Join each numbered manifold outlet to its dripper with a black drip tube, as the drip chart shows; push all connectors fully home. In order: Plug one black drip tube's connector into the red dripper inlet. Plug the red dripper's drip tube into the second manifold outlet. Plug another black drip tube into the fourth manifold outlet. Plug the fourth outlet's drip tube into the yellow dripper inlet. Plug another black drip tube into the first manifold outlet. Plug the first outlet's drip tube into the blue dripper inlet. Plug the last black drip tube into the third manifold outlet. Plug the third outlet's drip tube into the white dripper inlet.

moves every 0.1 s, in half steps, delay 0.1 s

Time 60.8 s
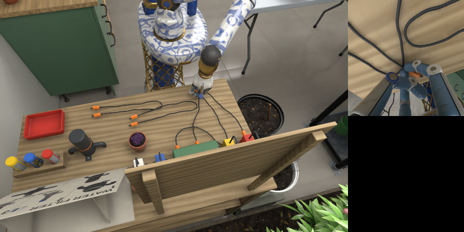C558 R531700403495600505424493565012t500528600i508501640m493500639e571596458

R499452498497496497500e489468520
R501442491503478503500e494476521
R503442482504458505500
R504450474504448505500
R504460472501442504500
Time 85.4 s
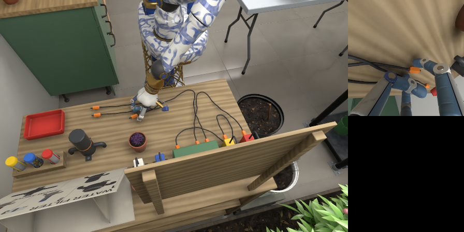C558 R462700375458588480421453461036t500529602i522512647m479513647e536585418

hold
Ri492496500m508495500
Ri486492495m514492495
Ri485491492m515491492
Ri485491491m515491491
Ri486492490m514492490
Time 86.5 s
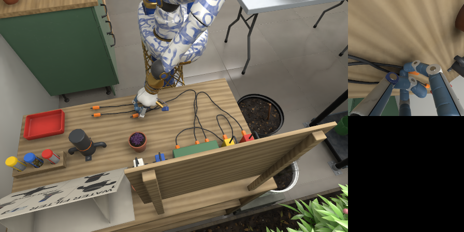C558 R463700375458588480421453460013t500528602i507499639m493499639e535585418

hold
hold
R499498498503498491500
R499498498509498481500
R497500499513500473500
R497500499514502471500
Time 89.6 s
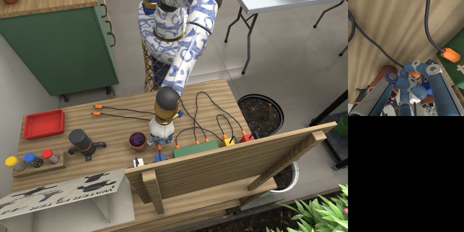C558 R485691337482597486522491403012t500528600i507500639m493500639e526590410

hold
hold
hold
hold
hold
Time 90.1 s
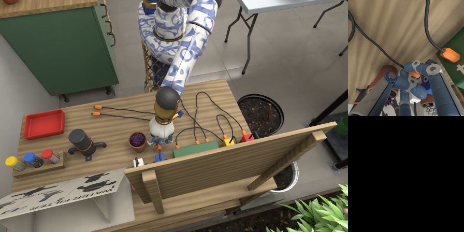C558 R485691337482597486522490403012t500528600i507500639m493500639e526590410

R500498492498498501500
R499498484496496499500
R497500484
R494504487
R493506490
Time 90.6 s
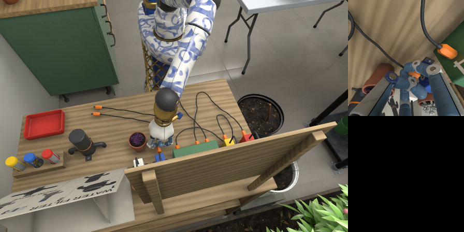C558 R485691334483597484524488404012t500528600i507500639m493500639e525590409

R495506489
R497504490
R500500492497500499500
R503492491487498498500
R505486490480496496500
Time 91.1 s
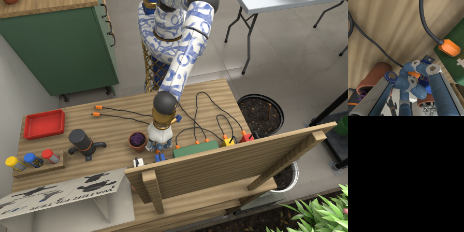C558 R484693332483597483524487404012t500528600i507498639m493498639e524592407

R506488494484496496500
R503494495
R501498496498500501500t500500499
hold
hold
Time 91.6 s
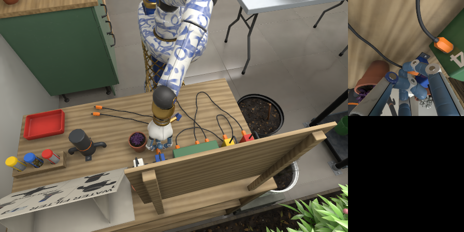C558 R484691331485595474526478406013t500527600i507497639m493497639e522587410

Rt500500501
hold
Rt500501502
R503498491496500499500
R504498486491498499500
R504498480489498497500
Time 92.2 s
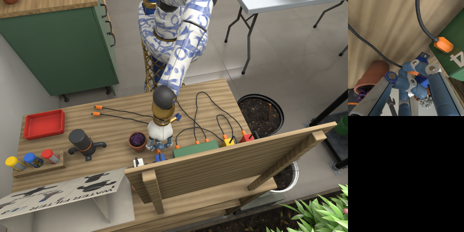C558 R484691331485595473525478406014t500528601i508496638m493496638e522587410

R505500475491498499500
R507500475494498500500
R507502475
R506500477497500499500
R504500480
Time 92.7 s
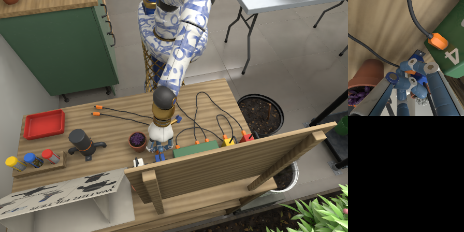C558 R485691328486594468527473408019t500529601i508490636m493490636e521587409

hold
hold
R502500493t500500501
R499498504
R498498513e505488509
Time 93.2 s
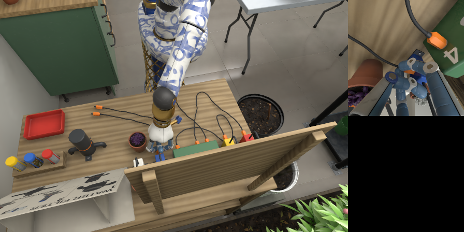C558 R485691327487594468526472408020t500529602i508489635m493489635e521587409

R497498518t500499498i486507495m513506495
R498498513i485503492m514502492
R498498507
R497498505
hold
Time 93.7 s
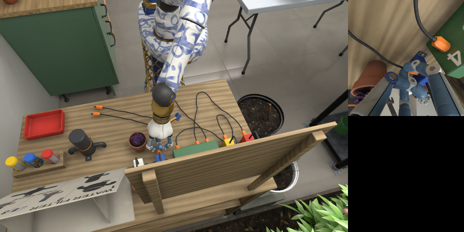C558 R485691330487594467526471408012t500528600i507498639m493498639e521584411

hold
hold
Rt500501502i506504502m493504503
Ri507504499m493504499
Ri507504499m493504499
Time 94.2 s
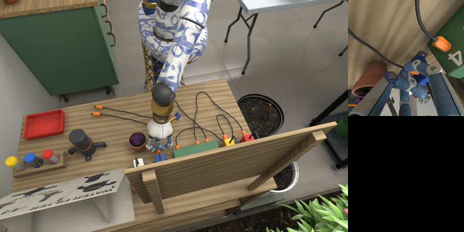C558 R484691331487594467526472408014t500528602i509501640m491501640e521584411

Rt500500498i508505500m491505501
Ri511509506m488509506
Rt500499498i506507505m493507505
Ri502505504m497505504
Rt500500501i501503503m500503503
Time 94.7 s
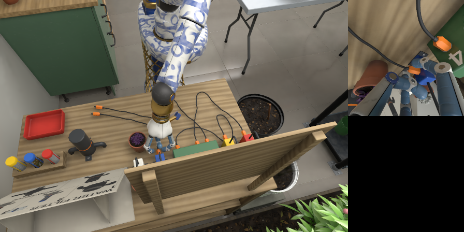C558 R484691331487594467526472408034t500528600i521510644m478510644e521584411

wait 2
Rt500500502i499500501
hold
R501496502t500488521i495497500m505497500
R500476506t500452543i500501500m499500500
R497450511t500449537i506504500m494504500
R496426520504500501500t500453520i512507500m488507500
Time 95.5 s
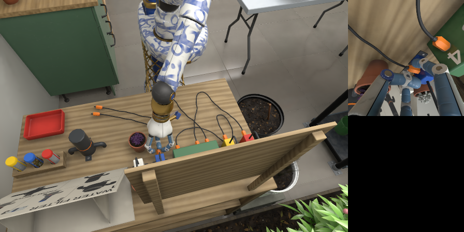C558 R484689331487594467526472408022t500512626i519511647m481511647e521583412

R492412528509498501500t500471505i515508500m485509500
R485414528513486500500t500477502i516509500m484509500
R478424524516470497500t500480500i516509500m484509500
R471448513517456495500t500481500i515509500m485509500e453480502
R470470505517448495500
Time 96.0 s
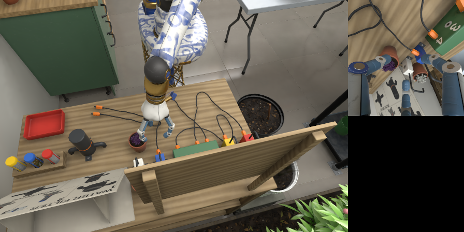C558 R481668338490596474537479409076t500454647i540523647m460523647e518571421

R472484498516442497500
R470490499514442498500
R470494497514442498500
R473496494513442500500
R475500493513442500500
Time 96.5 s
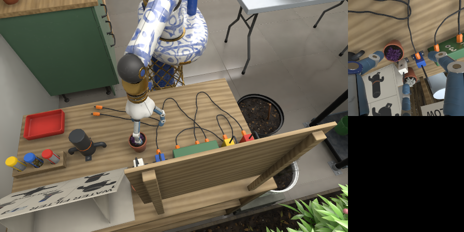C558 R474663339503599487577489437099t500442647i550529647m450529647e504573416

R475502495511444503500
R477508494509446503500
R482514495506448506500
R484524496502454508500e493520485
R487532498502460506500e498518488
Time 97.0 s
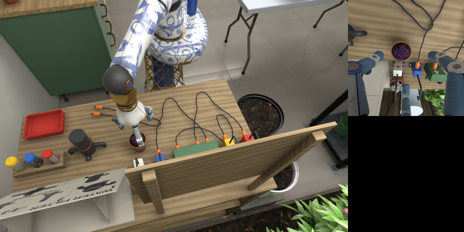C558 R468665337503600499599497484099t500442647i550529647m450529647e496579410

R491540499501474504500e498518488
R495540497499488503500e500514492
R498526501498496501500
hold
hold
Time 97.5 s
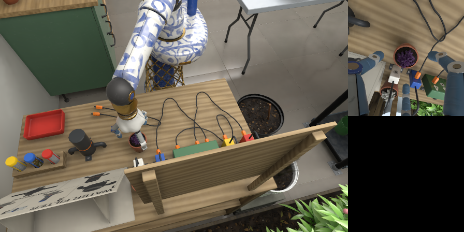C558 R465674337500600500600500505099t500442647i550529647m450529647e495584407

hold
R500520500
R499540503
R499548503
R501548502
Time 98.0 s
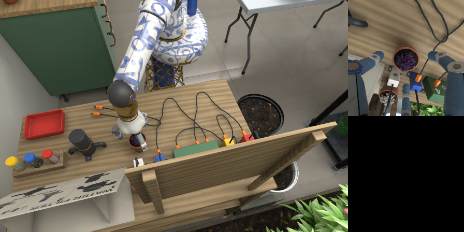C558 R465678337500600500600500505099t500442647i550529647m450529647e495585406

R500544500
R500536500
R500520500
hold
R500500500
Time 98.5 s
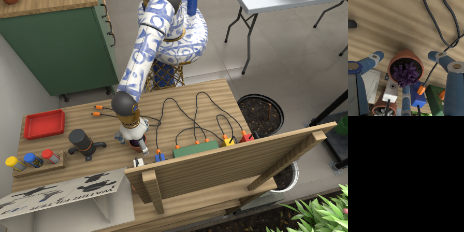C558 R465688337500600500600500505099t500442647i550529647m450529647e495589404

hold
Rt500505500i498499500m502498500
Rt500510500i493496500m507496500
Rt500513500i490494500m510494500
Rt500508500i490494500m510494500
Rt500507500i490494500m510494500
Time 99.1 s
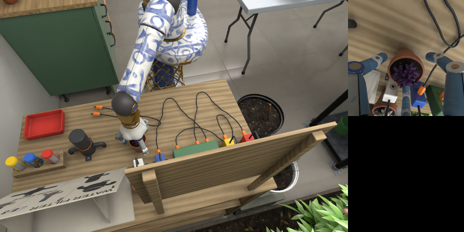C558 R465688337500600500600500505084t500451647i544526647m456525647e495589404

Rt500510500i490494500m510494500
Rt500512500i489494500m511494500
Rt500501500i499499500m504498500
Rt500504498i494496498m506497498
Rt500508497i488492496m511493496
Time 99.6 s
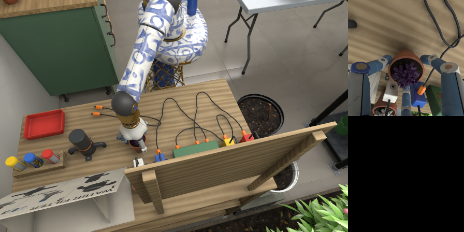C558 R465688337500600500600500505066t500459647i536521648m466520647e495589404

Rt500513497i484491495m514491495
hold
hold
Rm514492496
R503498501
R510498512
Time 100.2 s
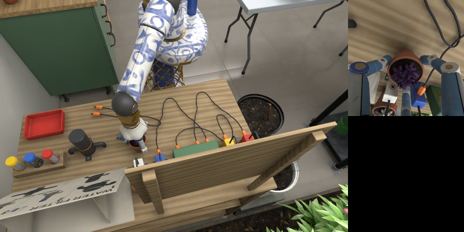C558 R465689337500600500600500505063t500460646i534520646m466519646e495589404

R519498521
R525498526
R525498526
R524498524
R522498523
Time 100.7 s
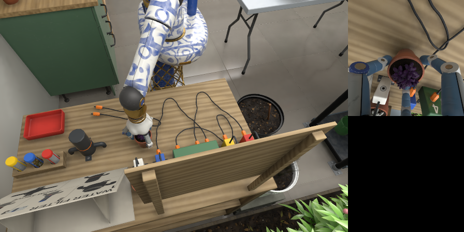C558 R471689343500600500600500505063t500460646i534520646m466519646e498584407

R512498513
hold
hold
hold
hold
Rt500506499i493495499m507496499
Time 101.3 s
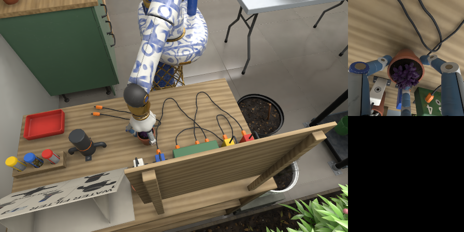C558 R473689345500600500600500505063t500460646i534520646m466519646e500582408

Rt500501500i499500500m501500500
Rt500499500i501500500m499500500
Rt500498500i501501500m499500500
Rt500498500i501501500m498501500
Rt500497500i502501500m498501500
Rt500492500i507504500m492504500
Rt500492500i508505500m491505500
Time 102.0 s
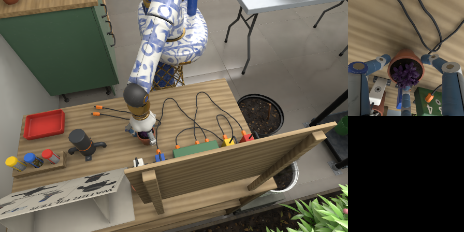C558 R473688345500600500600500505071t500455647i537522647m463521647e500582408

Rt500494500
Ri503502500
hold
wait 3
R501480502e510492505
R500458500
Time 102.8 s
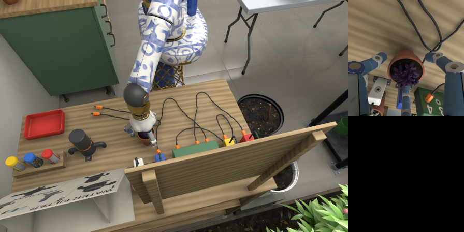C558 R473688345500600500600500505087t500448647i544526647m455526647e500582408

R502442499
R500438500
R500446500
R498460501
R498478501
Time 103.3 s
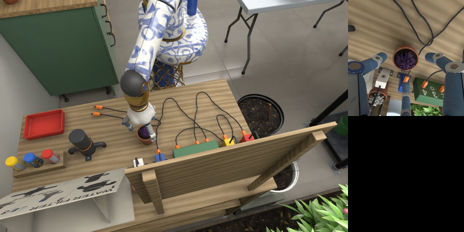C558 R473675345500600499600500505087t500448647i544526647m455526647e501576413

hold
hold
hold
Rt500520500i487492500m513492500
Rt500510505i488492501m512493501
Rt500521499i488493501m512493501
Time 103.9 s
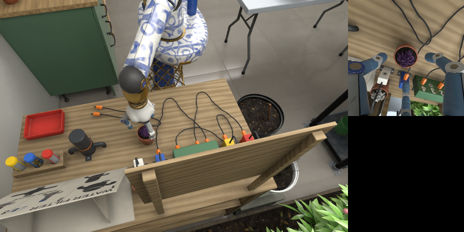C558 R473672345500600500600500505080t500453647i542525647m457524647e501575414

Rt500529489i488493500m512494500
Rt500530488i488493499m512493499
Rt500527485m509495499
Rt500521487
Rt500518487
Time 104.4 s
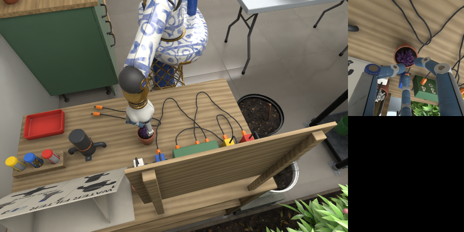C558 R473672345500600500600500505024t500494637i523513647m476514647e501575414

Rt500516488
Rt500514489
Rt500513483
Rt500511485
Rt500507489
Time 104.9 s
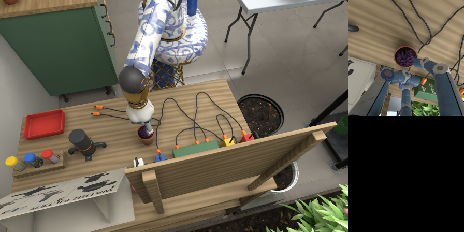C558 R473672345500600500600500505031t500521615i521512647m478513647e501575414

R493498504500510500500t500503493
R486494509501522497500t500501495
R478492515500534494500t500500496
R470490520500544492500
R465488523498552492500
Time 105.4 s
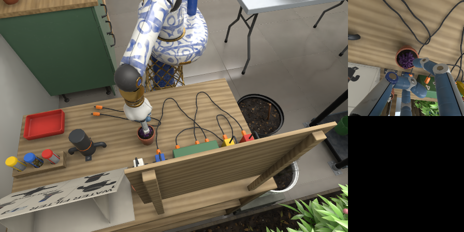C558 R470671347502600500599498490036t500528601i521512647m478513647e499574414

R464488526498554492500e493486513
R465490528498556492500t500500501
R464490526498558492500t500501502
R464490526496558493500
R464492526494558494500
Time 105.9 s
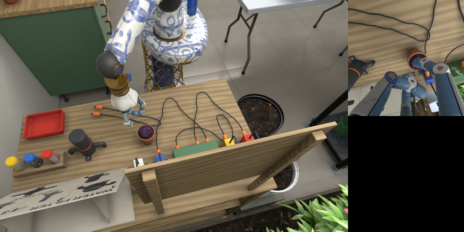C558 R461668353508599494581490442036t500528601i522512647m478513647e497570418

R466494525494556495500
R468494525494556495500
R468496525494558495500
R466498525492558496500e506488513
R468500525493556498500e510490512
